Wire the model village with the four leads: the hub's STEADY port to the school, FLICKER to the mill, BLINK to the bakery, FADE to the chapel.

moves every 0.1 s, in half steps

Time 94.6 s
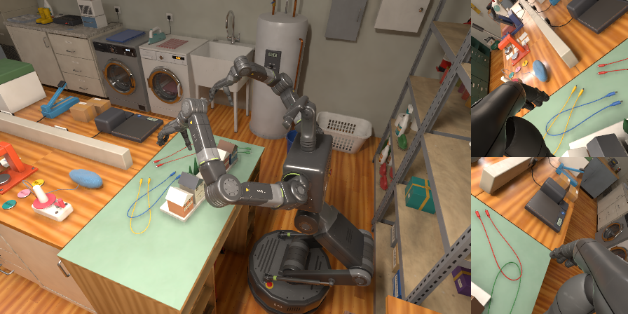C539 R486668568500600500407500538096t515488623i521606624m504606625r487607622l472604602e567657599 L446667473500600500593500462096t515512623i521394624m504394625r487393622l472396602e496663405

R502498500 L502498500
R504492499 L504492499
R506478499e498492498 L506478499e490502510
R508460498500500502500e499478496 L508460500500500502500e486496518
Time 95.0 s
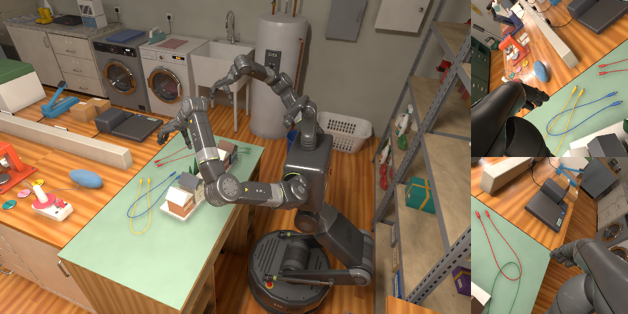C539 R487665568500600500407500538096t515488623i521606624m504606625r487607622l472604602e566656598 L446664473500600500593500462096t515512623i521394624m504394625r487393622l472396602e496663406

R508448498e500464492 L508448498e488484521
R506442499e497460488 L506442499e491476525
R504444499e499458488 L504442499e495470524
R500452502e502458491 L500452502e498468519
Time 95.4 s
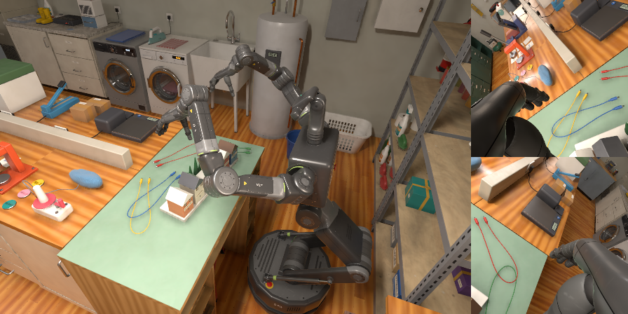C539 R488654568500600500407500538096t515488623i521606624m504606625r487607622l472604602e566648596 L447653472499600500593501462096t515512623i521394624m504394625r487393622l472396602e494658410

R500456502e502458491 L500456502e501468514
R500456500e502458491 L500456502e501468514
R502454500e502458491 L502454502e501468514
R502456502e503460493 L502456500e499468515
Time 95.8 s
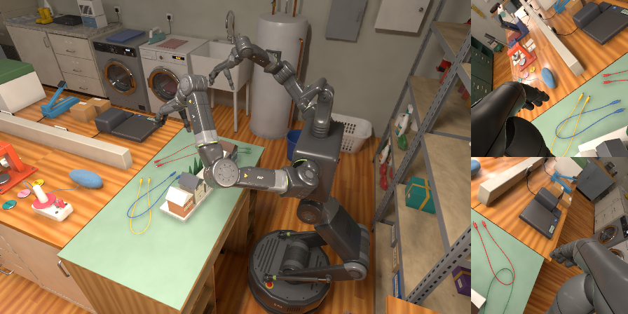C539 R487645568500600500407500538096t515488623i521606624m504606625r487607622l472604602e567639595 L447644473500600500593500462096t515512623i521394624m504394625r487393622l472396602e494651413

R500458502e503462493 L500458500e499470515
R500464502e501464494 L500462502e497474515
R500466502e499466496 L500466502e496478517
R500472500500500500500e500468500 L500472500e495484513
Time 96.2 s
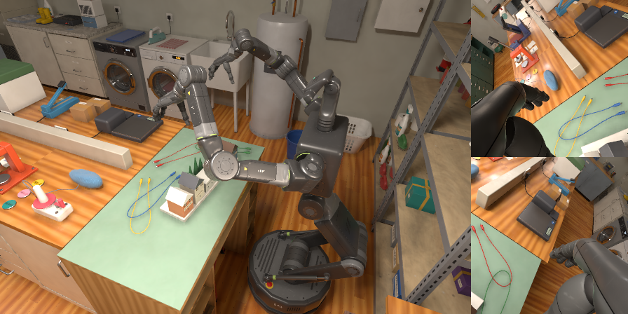C539 R487638568500600500407500538096t515488623i521606624m504606625r487607622l472604602e567631593 L446637473500600500593500462096t515512623i521394624m504394625r487393622l472396602e494646416

R500486500 L500486502e493496514
Le494504512
L502502500500500498500
L502496500
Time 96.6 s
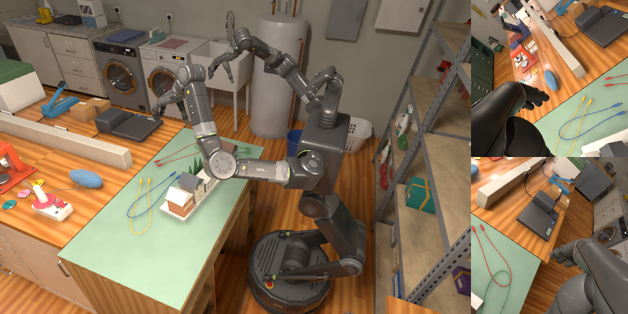C539 R486637568500600500407500538096t515488623i521606624m504606625r487607622l472604602e567629594 L446637473500600500593500462096t515512623i521394624m504394625r487393622l472396602e493646418

hold
hold
hold
Ri498500500m500487500r500495501
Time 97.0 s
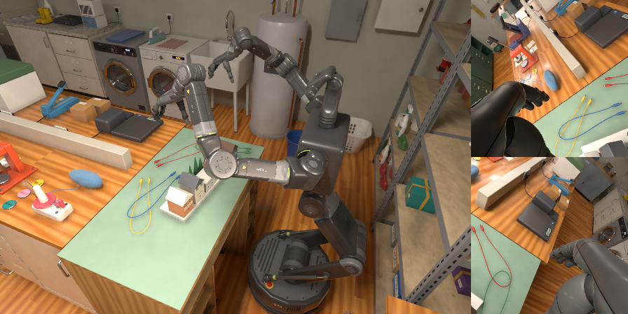C539 R486637568500600500407500538096t515488623i521606624m504606625r487607622l472604602e568629594 L446636473500600500593500462096t515512623i521394624m504394625r487393622l472396602e493646418

Ri496500500m500461491r500472499l501485506
Ri495500500m501444468r501440477l505454502
Rm502454454r502442452l507437477
Ri498500500m502478460r505467448l506453454
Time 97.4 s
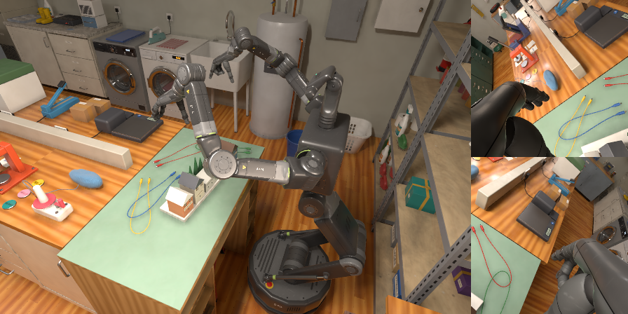C539 R486637568500600500407500538072t515488623i516604624m505546587r490542587l477545593e568629594 L446636473500600500593500462096t515512623i521394624m504394625r487393622l472396602e493646418

Rr502492472l504483460
Rr500500489l500499479
Rl501500496
R501500504500502500500t500504501i500496501r500501496l501500496 L501498496500498500500
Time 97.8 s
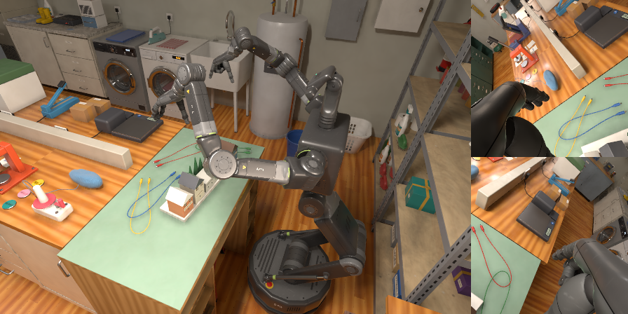C539 R486637568500600500407500538072t515488623i515605624m506544575r490540568l479538562e568629594 L446636473500600500593500462096t515512623i521394624m504394625r487393622l472396602e493646418

R501510512498506502500t500510501i500490501r500500498 L499500486502492500500
R500524527495516505500t500511501i500488501 L495504468508484498500e505502470
R500544547492528510500t500511500i500487496 L488512445513474495500e514500444
R498562564489536515500t500510495i500487488 L482516422519462492500e523498423
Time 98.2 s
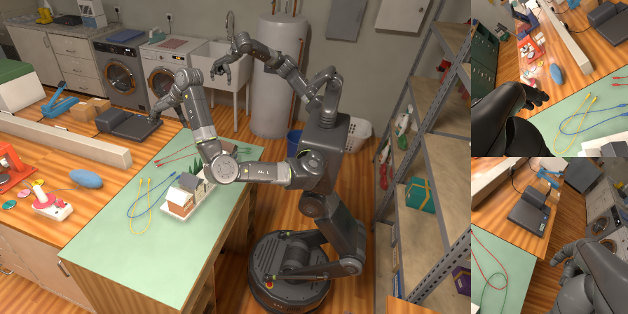C539 R486644575495600497414497551050t515501624i516588623m506544575r490540566l479539559e570632597 L444638465503600506597499475096t515512623i521394624m504394625r487393622l472396602e494646412

R497574577488544517500t500512488i501487483 L478522404523454491500e526506418
R496580583486548518500t501512483i501490487 L478524394524448490500e527518422
R496584583486550520500t501510487i501490494 L480528392524448488500e526526433
R495586585486550520500t501511493i501490499 L483530389524446488500e527530437
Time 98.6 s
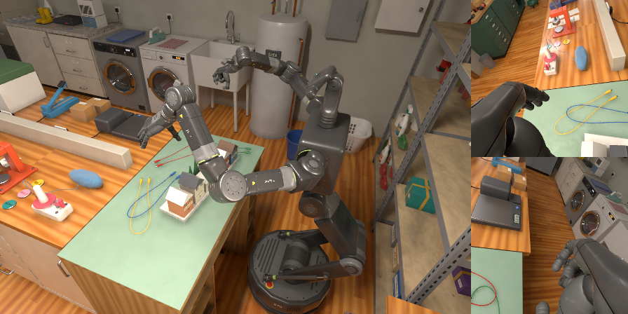C539 R484661591479597491436493577027t517516608i517573608m506544575r490540566l479539559e576643606 L439644445505597525599492511096t515512623i521394624m504394625r487393622l472396602e500649396

R494582583486550520500t500510498i500495500 L490528394523448491500e529528440
R495582585486550520500t501510499i501495500 L494528393521448493500e532528441
R497588585488552517500t499501499i500496499m500500499 L498532392521448493500e538528440
R496580581488550519500t499495500i500499500m500499500 L502530393523448493500
